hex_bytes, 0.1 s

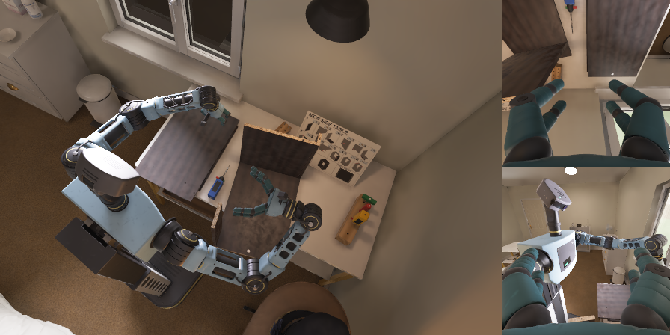R 59 969 345, -93 0 36, 36 1 93, 112, tips 18 -73 127, 19 73 127, -19 73 127, -19 -73 127. L -50 1246 793, 13 96 24, -89 1 46, 62, tips 18 39 131, 19 -39 131, -19 -39 131, -19 39 131. Base. Camera 2448, 7 91 40, 100 -8 0

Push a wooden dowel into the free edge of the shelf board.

80180580480080080000080080080080080080080080080080080080080080080080080080071F8008008008008008008008008008008008008E17D27C5
